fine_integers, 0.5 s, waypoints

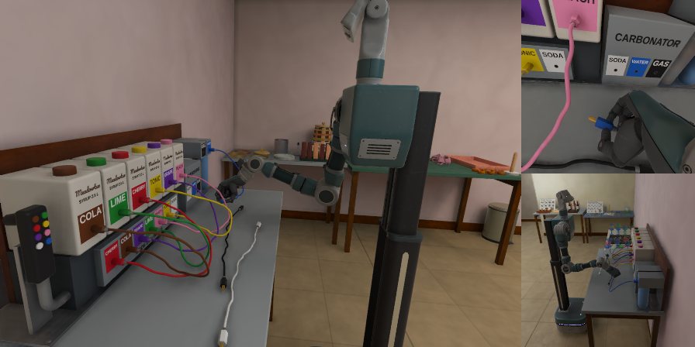R 543 -238 873, 15 44 -88, 93 -36 -2, 3, tips 18 33 107, 18 56 110, 7 45 63, -10 42 56, -22 41 51. Base. Camera 266 897 1290, 10 -97 -23, -99 -11 3
54292,-23757,87332,-23110,-15747,-5539,276,1840,3273,10701,1822,5645,10980,674,4451,6295,-1014,4170,5639,-2160,4134,5119,0,0,0

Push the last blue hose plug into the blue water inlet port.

57351,-25953,90533,-26009,-11145,-5965,0,1990,5234,9422,2448,3248,9185,674,4459,6274,-1023,4279,5580,-2091,4054,5185,-5,-2,-1
